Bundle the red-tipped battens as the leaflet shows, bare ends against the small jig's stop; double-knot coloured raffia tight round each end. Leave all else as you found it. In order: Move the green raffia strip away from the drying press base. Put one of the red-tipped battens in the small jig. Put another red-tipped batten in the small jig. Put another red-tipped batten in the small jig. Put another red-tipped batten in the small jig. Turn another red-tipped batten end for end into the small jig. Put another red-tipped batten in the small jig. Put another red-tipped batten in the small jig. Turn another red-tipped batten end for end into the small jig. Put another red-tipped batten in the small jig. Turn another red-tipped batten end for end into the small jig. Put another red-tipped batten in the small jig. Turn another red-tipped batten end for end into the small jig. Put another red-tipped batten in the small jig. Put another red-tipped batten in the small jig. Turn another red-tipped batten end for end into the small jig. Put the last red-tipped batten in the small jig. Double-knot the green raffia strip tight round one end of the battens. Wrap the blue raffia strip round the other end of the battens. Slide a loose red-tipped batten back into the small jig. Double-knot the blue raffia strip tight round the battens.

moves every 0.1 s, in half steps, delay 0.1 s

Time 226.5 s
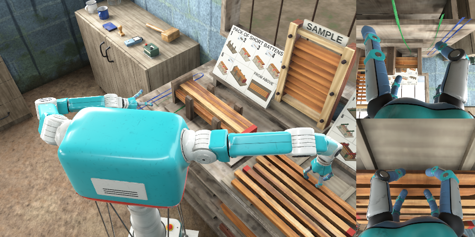C545 R634804455500600500486500401058t500465623i535500623m500535623r465500623e587705425 L435789563561564546421554528100t500557623i590500614m500443623r410500614e334743520

R500512500
R500516500
R500518500
R500512500
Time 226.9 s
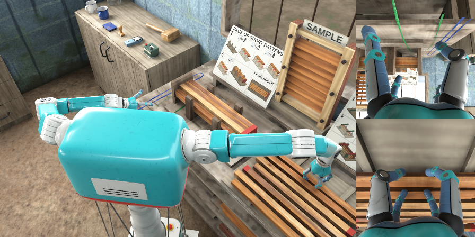C545 R634807456500600500485500401057t500465623i535500623m500534622r465500623e588707425 L435789563561564546421554528100t500557623i590500614m500443623r410500614e334743520

Rm500502501
hold
Rm500501501
hold
R499500498m500501501
R499502498
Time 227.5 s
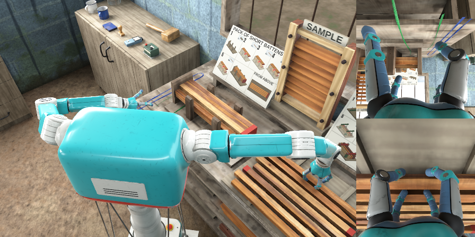C545 R634808456500600500485500401057t500465623i535500623m500535623r465500623e588708425 L435789563561564546421554528100t500557623i590500614m500443623r410500614e334743520

hold
Rm500502500
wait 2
R499500498
R499502498
hold
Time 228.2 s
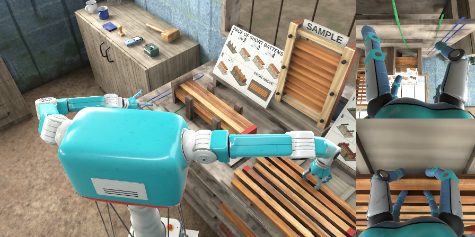C545 R634809456500600500485500401057t500465623i535500623m500535623r465500623e588709425 L435789563561564546421554528100t500557623i590500614m500443623r410500614e334743520

R500500500
Rr500500501
hold
hold
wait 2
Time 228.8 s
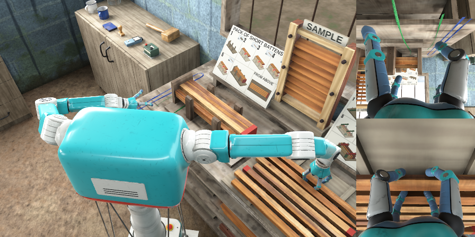C545 R634809456500600500485500401058t500465623i535500623m500536623r465500623e588709425 L435789563561564546421554528100t500557623i590500614m500443623r410500614e334743520

R502500499
R503500501
R503498501
R505496503m500499500
hold
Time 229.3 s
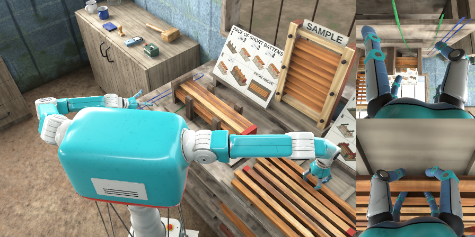C545 R635810456500600500485500401059t500465623i535500623m500536623r465500624e588710425 L435789563561564546421554528100t500557623i590500614m500443623r410500614e334743520

R503498503r500500499
R503498503
R503500503
hold
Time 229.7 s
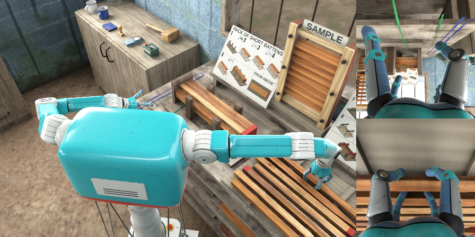C545 R635810456500600500485500401058t500465623i535500623m500536623r464500623e588711426 L435789563561564546421554528100t500557623i590500614m500443623r410500614e334743520

hold
hold
Rt500508500i492500500r508500500
Rt500511500i488500500r511500500
Rt500511500i488500500r502500500
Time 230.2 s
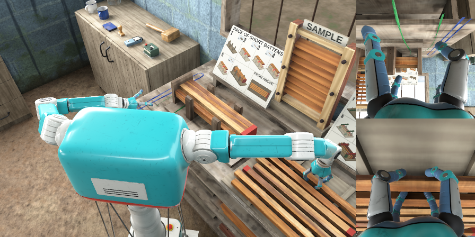C545 R636810457500600500485500401054t500468623i532500623m500536623r466500623e588711426 L435789563561564546421554528100t500557623i590500614m500443623r410500614e334743520

Rt500499499i499500499m500496499r501500499
Rt500502498i495500497m500488497r508500497
Rt500507496i489500494m500481494r518500493
Rt500510496i485500494m500481494r519500494
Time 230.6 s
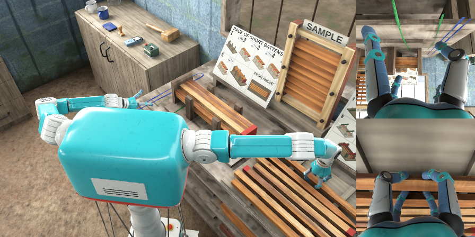C545 R636810457500600500485500401045t500472622i526500622m500531622r471500622e588711426 L435789563561564546421554528100t500557623i590500614m500443623r410500614e334743520

Rt500510496m500485495r515500495
Ri486500494
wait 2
R499486498m501486495r514499495
R499474498
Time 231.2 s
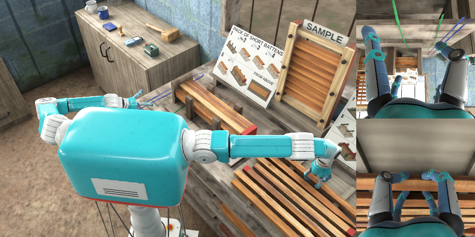C545 R636810457500600500485500401042t500473621i525500621m500529622r472500622e588711426 L435789563561564546421554528100t500557623i590500614m500443623r410500614e334743520

R499458498
R497444499
R482436497500496500500
R463432495500494500500i486499495m501486495r514499495
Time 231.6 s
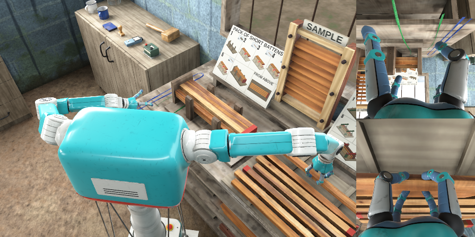C545 R635801457500600500485500401042t500473621i525500621m500529622r472500622e587705425 L435789563561564546421554528100t500557623i590500614m500443623r410500614e334743520

R437434493500490500500i486499495m501486495r514499495
R417438491500486500500i486499495m501486495r514498495
R408444488500476500500i486498494m502486495r514498495
R413450486500466500500t500509497i486498494m502486495r514498495e460422492
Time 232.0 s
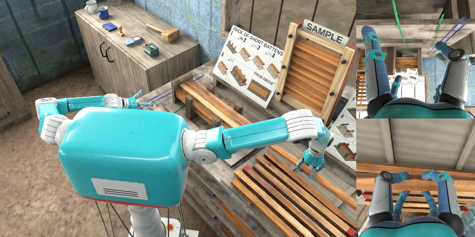C545 R620788456501600500495500400042t500473621i525500622m500529622r472500622e582685424 L435789563561564546421554528100t500557623i590500614m500443623r410500614e334743520

R432462484501456502500i486498494m502486495r514498495
R451472484501448502500i486498494m502486495r514498495
R460478481500444500500i486498495m502486495r514498495
R462480485500444500500i486498495m502486495r514498495
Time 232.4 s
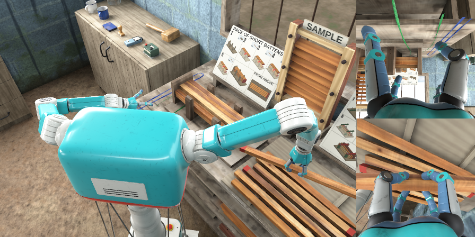C545 R606781453500600500529500404042t500474622i525500621m500529622r472500622e574671422 L435789563561564546421554528100t500557623i590500614m500443623r410500614e334743520

R462480491500446500500i486498495m502486496r514498495
R465480501500446500500i486498494m502486495r514497495
R465484515500446500500i486497494m503486495r514497495
R466486532501446502500i486497494m503486495r514497495
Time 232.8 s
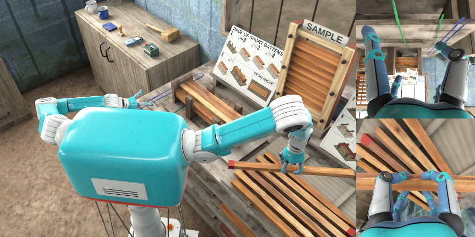C545 R598777452501600500566500425042t500474622i525500622m500529622r472500622e570666419 L435789563561564546421554528100t500557623i590500614m500443623r410500614e334743520

R468486538501446502500i486497494m503486495r514497495
R469486540500446500500i486497494m503486495r514497495
R469486540500446500500i486497494m503486495r514497495
R467486540500446500500i486497494m503486495r514497495
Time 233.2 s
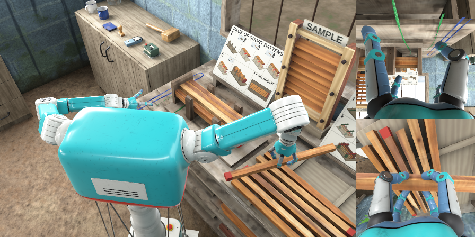C545 R592775459500600500588500453042t500474622i525500622m500529622r472500622e569665419 L435789563561564546421554528100t500557623i590500614m500443623r410500614e334743520

R467486540500446500500i486497494m503486495r514497495
R467486540500446500500i486497494m503486495r514497495
R467486540502444499500i486497494m503486495r514497495
R465486543502444499500i486497494m503486495r514497495
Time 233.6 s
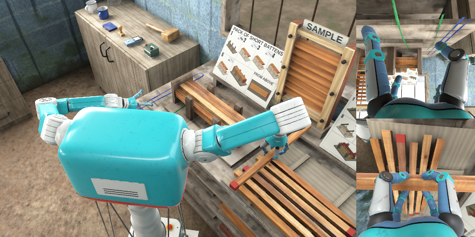C545 R585773469500600500600500493042t500474622i525500622m500529622r472500622e571668420 L435789563561564546421554528100t500557623i590500614m500443623r410500614e334743520

R464488552500446500500t500510496i486497494m503486495r513497495
R461492561500446500500i486497494m503486495r513497495
R459492568500446500500i486497494m503486495r513497495
R459492570500446500500i485497494m503487495r513497495
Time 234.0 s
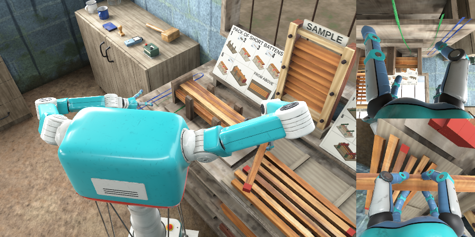C545 R576771482500600500592500539042t500474622i525500621m500529622r472500622e576674422 L435789563561564546421554528100t500557623i590500614m500443623r410500614e334743520

R459492570502446499500i485497494m503487495r513497495
R459492568503446501500i485497494m503487495r513496495
R457492569500446500500i485497494m504487495r513496495
R454492572500446500500i485496493m504487495r513496495
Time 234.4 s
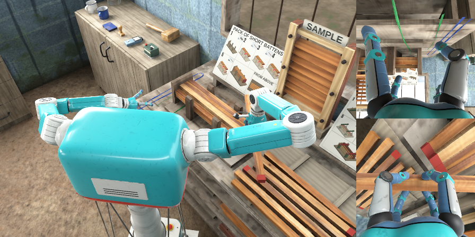C545 R568770498500600500568500573042t500474621i525500621m500529622r472500622e585693429 L435789563561564546421554528100t500557623i590500614m500443623r410500614e334743520

R441494578502454499500i485496493m504487495r513496495
R426496585500462500500i485496493m504487495r513496495
R419496587500470500500i486496494m504487496r513496495
R418496585502474499500i485496494m504487496r513496495
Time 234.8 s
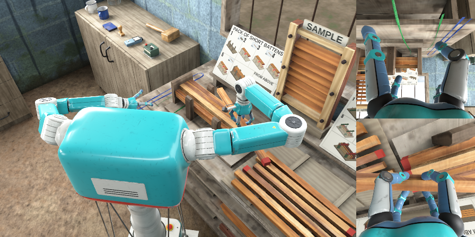C545 R554770516500600500541500591042t500474621i525500621m500529622r472500622e587716448 L435789563561564546421554528100t500557623i590500614m500443623r410500614e334743520

R418494583502474499500i485496494m504487496r513496495
R418496583500474500500i485496494m504487496r513496495
R418500583500476500500i485496494m504487496r513496495
R423506580502478499500i485496494m504487496r513496495
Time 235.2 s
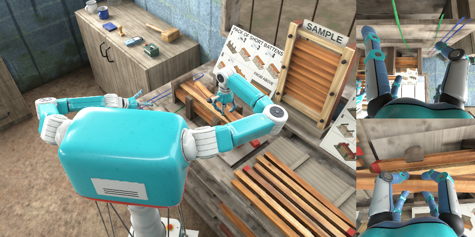C545 R537770535500600500523500597042t500474621i525500621m500529622r472500622e578726473 L435789563561564546421554528100t500557623i590500614m500443623r410500614e334743520

R439522564502486499500i485496494m504487495r513496495
R456538546502494499500i485496494m504487496r513496496
R474540529i485496494m504487496r513496496
R485530518i485496494m504487496r513496495
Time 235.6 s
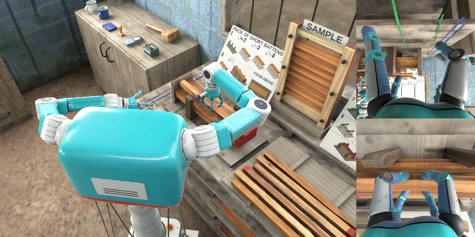C545 R525777549500600500514500599042t500474621i525500621m500529622r472500622e565731488 L435789563561564546421554528100t500557623i590500614m500443623r410500614e334743520

R492514507i485496494m504487496r513496495
Ri485496494m504487496r513496495
Ri485496494m504487496r513496495
Ri485496494m504487496r513496495
R497496499i485496494m504487496r513496496
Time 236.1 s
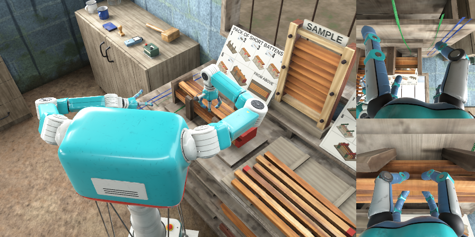C545 R523780550500600500514499599042t500474621i525500621m500529622r472500622e563733490 L435789563561564546421554528100t500557623i590500614m500443623r410500614e334743520

R484498503500498500500t500510496i485496494m504487496r513496496
R471502507i485496494m504487496r513496496
R477510507i485496494m504487496r513495495
R489516506i485496494m504487496r513495495
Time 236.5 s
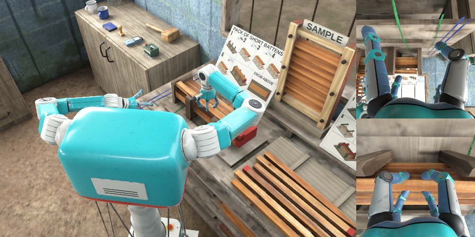C545 R520780551500600500513500599042t500474621i525500621m500529622r472500622e561734492 L435789563561564546421554528100t500557623i590500614m500443623r410500614e334743520

R497512503i485496494m504488496r513495495
R497508503i488495495m505488496r513495495
Ri488495495m505488496r513495495
Ri488495495m505488496r513495495
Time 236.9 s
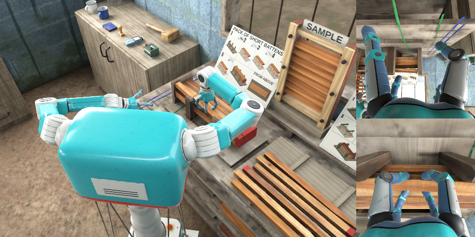C545 R519784552500600500513500599042t500474621i525500621m500529622r472500622e559735492 L435789563561564546421554528100t500557623i590500614m500443623r410500614e334743520

Ri488495495m505488496r513495495
Ri488495495m505489496r513495495
R497500505t500508497i491497497m503491497r510497496
Rt500503499i497499499m501497499r503499499
Rt500499500i501500500m500501500r499500500
Rt500498500i502500500m500502500r498500500
R499500503t500497500i503500500m500503500r497500500
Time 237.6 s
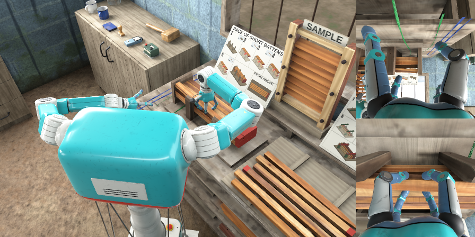C545 R519784552500600500513500599045t500472622i527500621m500530622r470500622e559735493 L435789563561564546421554528100t500557623i590500614m500443623r410500614e334743520

Rt500497500i503500500m500504500r496500500
Rt500494501i508500501m500506501r494500501
Rt500494501m500506501r492500501
Rt500495501m500506502r492500502
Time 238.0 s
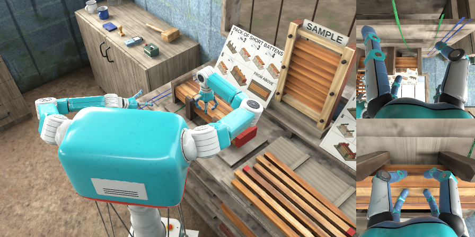C545 R519784553500600501513499599053t500467622i532500622m500534622r468500622e559735493 L435789563561564546421554528100t500557623i590500614m500443623r410500614e334743520

Ri503500501m500506502r492500502
Rr493500502
Rm500505501
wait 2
R503490497t500502500i497500500m500497500r502500500
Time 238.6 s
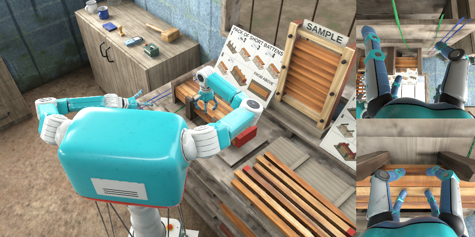C545 R519783553501600501513499599061t500464623i536500623m500538623r462500623e559735493 L435789563561564546421554528100t500557623i590500614m500443623r410500614e334743520

R506476494t500506499i490500498m500489498r510500498
R511458490t500511497i483500495m500480495r519500495
R522448483t500499501i502500501m500499500r501500500
R545452469t500495501i507500502m500505501
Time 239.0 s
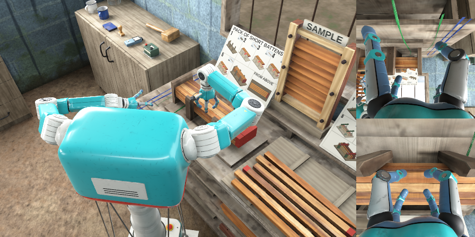C545 R519780552500600500513500599053t500467622i531500622m500534623r467500623e560733492 L435789563561564546421554528100t500557623i590500614m500443623r410500614e334743520

R568460457e556472452
R587474443
R595484429
R598492420
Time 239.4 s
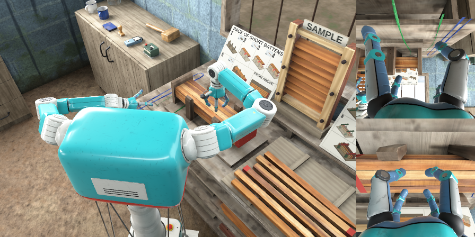C545 R533771543500600501513499599057t500465623i534500623m500535623r466500623e572728482 L435789563561564546421554528100t500557623i590500614m500443623r410500614e334743520

R598496418
R598498418498502501500
R594500415
R586510409
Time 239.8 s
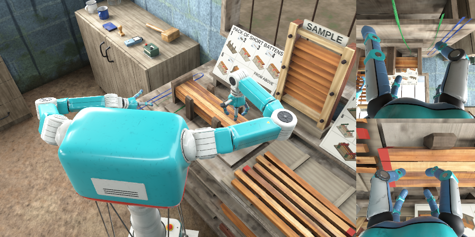C545 R555770525500600501513499599057t500465623i535500623m500535623r465500623e584721459 L435789563561564546421554528100t500557623i590500614m500443623r410500614e334743520

R578520401
R572526397
R567528394
R565530395
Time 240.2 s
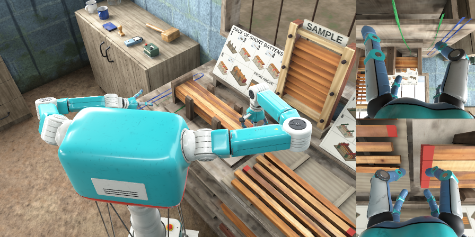C545 R572774504500600500513500599057t500465623i535500623m500535623r465500623e588706435 L435789563561564546421554528100t500557623i590500614m500443623r410500614e334743520

R565530395
R566530397e462404479
R566530397e470436485
R562530394e477458486
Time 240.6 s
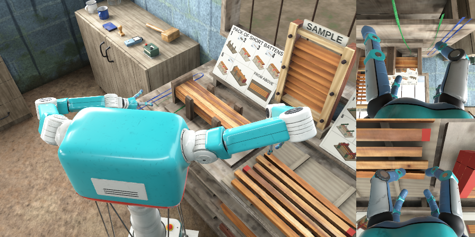C545 R586781481500600500513500599057t500465623i535500623m500535623r465500623e580681425 L435789563561564546421554528100t500557623i590500614m500443623r410500614e334743520

R557532391
R552532389500500500500
R550532387
R552524387
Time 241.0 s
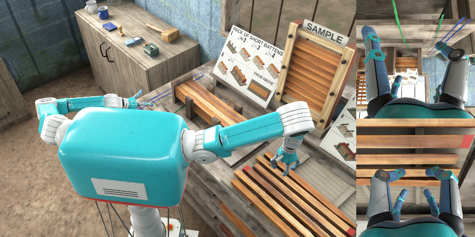C545 R598789457500600500513500599057t500465623i535500623m500535623r465500623e577675422 L435789563561564546421554528100t500557623i590500614m500443623r410500614e334743520

R550516394
R531508433
R509502476
R499498496500500500500
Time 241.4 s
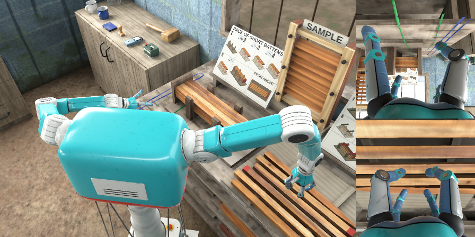C545 R608793436500600500513500599057t500465623i535500623m500535623r465500623e577676418 L435789563561564546421554528100t500557623i590500614m500443623r410500614e334743520

L500498500
R500498500
R501502497t500503500i497500500m500497500r503500500
R507520489i494500499m500495499r505500499
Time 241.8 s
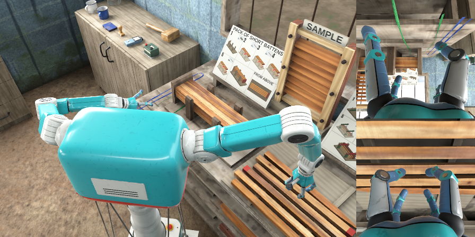C545 R608793436500600500513500599057t500465623i535500623m500535623r465500623e577676418 L435789563561564546421554528100t500557623i590500614m500443623r410500614e334743520

R513540481i498500500m500497500r502500500
R516552478t500504500i494500499m500494499r506500499
R516548478500498500500t500501500i501500500m500500501r499500500
R508528487
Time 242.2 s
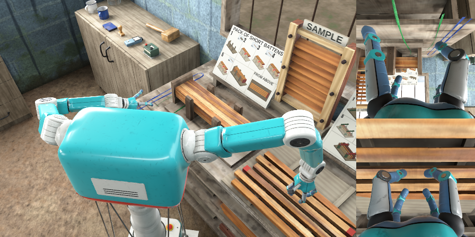C545 R610801432500600500513500599050t500468623i531500623m500531623r469500623e580683419 L435789563561564546421554528100t500557623i590500614m500443623r410500614e334743520

R503508495
hold
hold
R499508498
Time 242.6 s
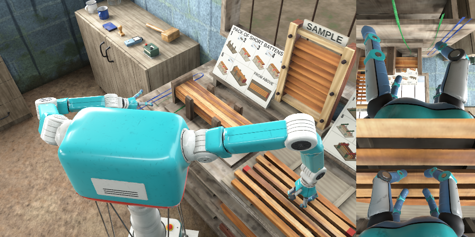C545 R611805431500600500513500599050t500468623i532500623m500531623r468500623e582686419 L435789563561564546421554528100t500557623i590500614m500443623r410500614e334743520

R497518497
R497520499
R500514500
R499510498
